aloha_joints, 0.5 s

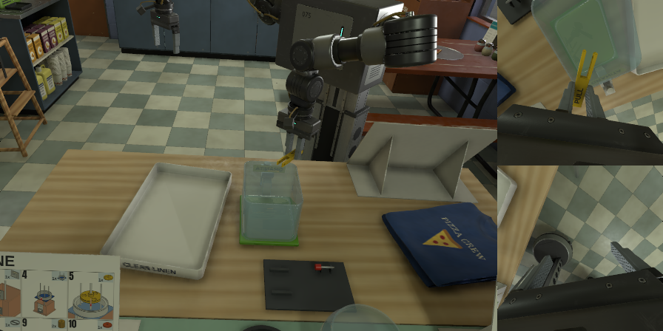R joints -18 127 11 118 -63 26 134, 394 -491 342, 0 0 -100, 0 -100 0, 110. L joints 107 24 -113 122 -69 4 9, 442 171 213, 1 0 -100, 7 -100 0, 21. Torso joints 764. Base. Camera 1200 667 781, -62 -54 -57, -69 72 6
[1.864, 0.424, -1.974, 2.125, -1.198, 0.072, 0.161, 0.19, -0.311, 2.225, 0.187, 2.062, -1.094, 0.450, 2.340, 1.00, 0.764, 0.000, 0.000, 0.000]

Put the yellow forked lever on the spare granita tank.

[1.803, 0.052, -1.860, 2.164, -1.214, 0.034, 1.095, 0.11, -0.308, 2.226, 0.188, 2.062, -1.095, 0.453, 2.340, 1.00, 0.762, 0.000, 0.000, 0.000]
